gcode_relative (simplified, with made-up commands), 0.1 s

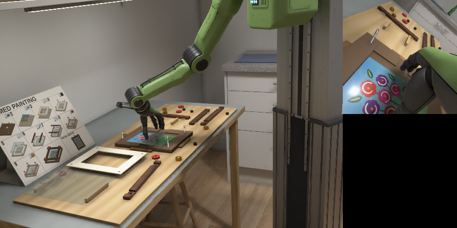R 306 -481 56, -7 -1 -100, -84 -54 6, 92, tips 13 1 123, 21 105 124, 4 111 122, -12 102 123. Base. Camera 1055 980 648, -48 -82 -30, -85 52 -7

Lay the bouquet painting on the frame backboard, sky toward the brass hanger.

G91 G1 X-3.5 Y-1.2 Z-5.0 A-0.3 B-0.4 C0.0 S86.6
M100 (thumb) 0.4 -7.8 -1.1
M100 (index) 0.0 4.0 -0.3
M100 (middle) 0.0 3.0 0.1
M100 (ring) 0.3 1.2 -0.5
